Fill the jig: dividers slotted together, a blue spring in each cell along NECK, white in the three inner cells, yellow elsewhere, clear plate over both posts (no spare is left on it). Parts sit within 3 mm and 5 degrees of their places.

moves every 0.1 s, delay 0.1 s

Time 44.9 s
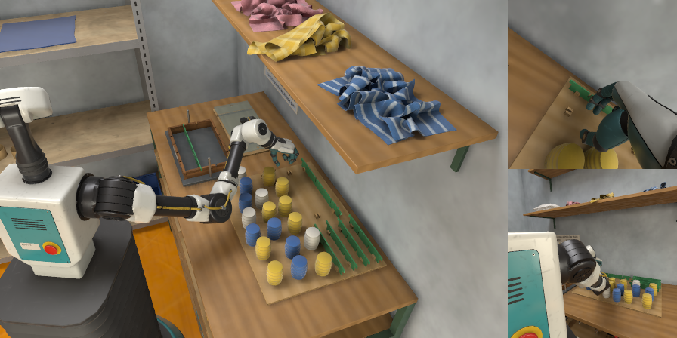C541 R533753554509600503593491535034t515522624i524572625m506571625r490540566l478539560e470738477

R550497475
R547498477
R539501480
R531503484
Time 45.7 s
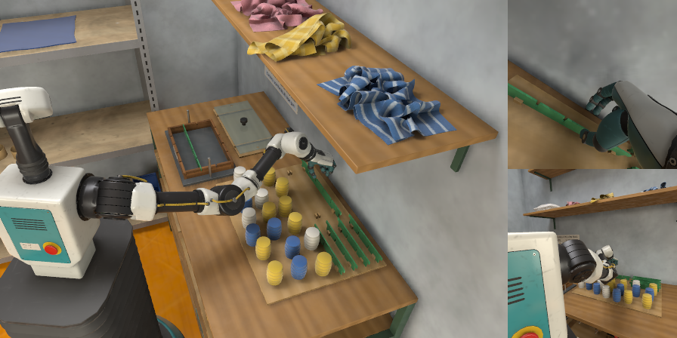C541 R564756540509600503593491535034t515522624i524572625m506571625r490540566l478539560e479726475

hold
hold
hold
hold
R499509499t500505500i500495500m500495500
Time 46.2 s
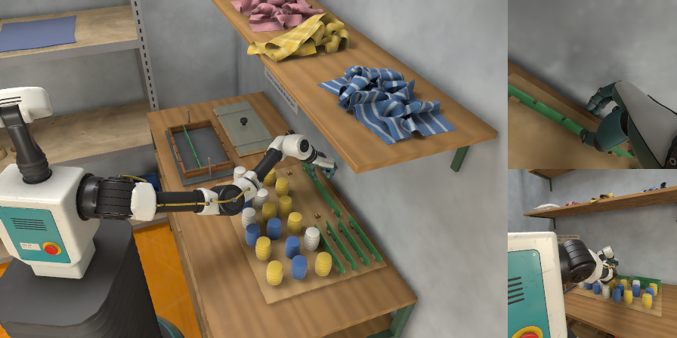C541 R565757540509600503593490535034t515522624i524572625m506571625r490540566l478539560e479726475

R499520500
R499526500m500495500
R499522499t500504500i500495500m500495500
R498516499t500504500i500495500m500495500
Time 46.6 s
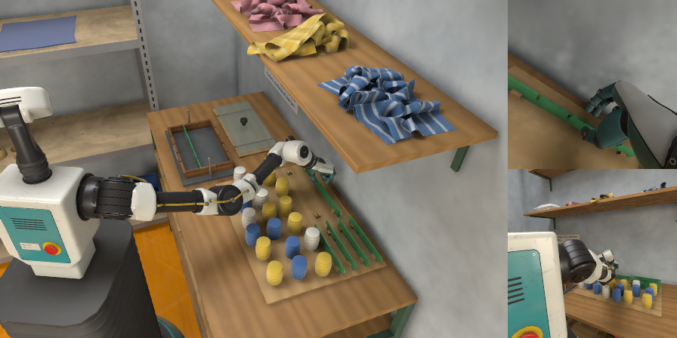C541 R565765540509600503593491535025t515527624i524567625m506566625r490540566l478539560e478728476

R498511498i500495500m500495500
R498505498t500504500i500495500m500495500
Rt500504500i500495500m500495500
Rt500504500i500495500m500495500
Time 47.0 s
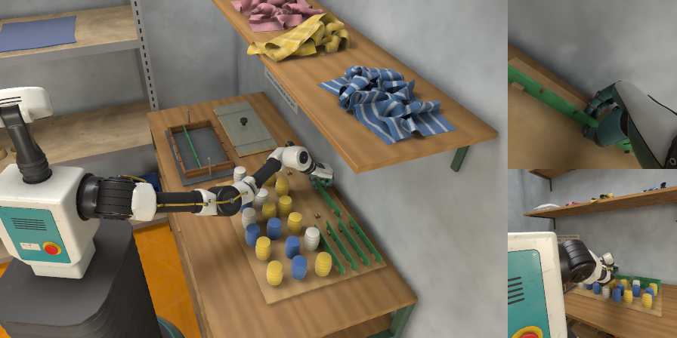C541 R565770540509600503593490535014t515532624i524561625m506560626r490540566l478539560e476729476

Rt500504500i500495500m500494500
Rt500504500i500495500m500494500
Rt500504500i500495500m500494500
Rt500504500i500495500
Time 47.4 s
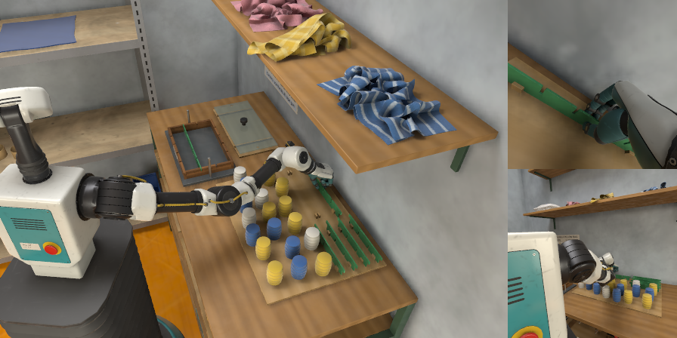C541 R565770540509600503593490535003t515536624i524555626m506553626r490540566l478539560e476729476

Rt500507497i499497498m500496497r500500499
Rt502522490i497491495m499490493r500500497l501500498
Rt504534482i496485492m499484489
Rt505536481i496484492m499483489r500500497l501500497
